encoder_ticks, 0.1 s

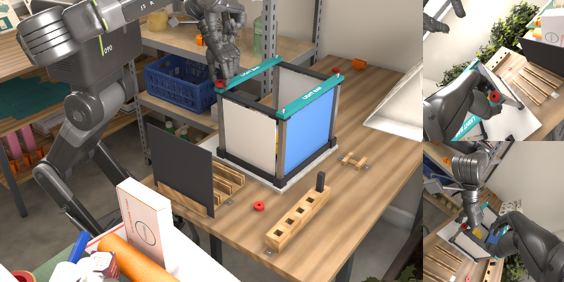R joints 116 38 -93 87 130 -67 -32, 469 -75 1227, 3 9 -100, 16 98 9, 23, tips 15 28 125, 24 66 126, 7 66 126, -10 40 66, -22 39 59. L joints 97 30 -88 118 66 -75 64, 415 6 1068, -2 0 -100, -88 48 2, 19, tips 16 -23 124, 15 -71 125, 6 -43 74, -10 -40 64, -21 -39 59. Torso joints 337. Base. Camera 918 -1007 1629, -39 73 -56, 90 44 -5
3370,2484,994,3035,3529,1288,1682,23,15,28,125,24,66,126,7,66,126,-10,40,66,-22,39,59,3152,2391,1052,3396,2795,1199,2776,19,16,-23,124,15,-71,125,6,-43,74,-10,-40,64,-21,-39,59,337,0,0,2048

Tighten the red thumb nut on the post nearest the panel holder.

3370,2484,994,3035,3529,1288,1681,23,15,27,125,24,65,126,6,65,126,-10,41,65,-21,39,59,3170,2294,1040,3382,2755,989,3113,15,15,-27,124,15,-66,125,6,-44,74,-10,-40,66,-21,-39,60,337,0,0,2048
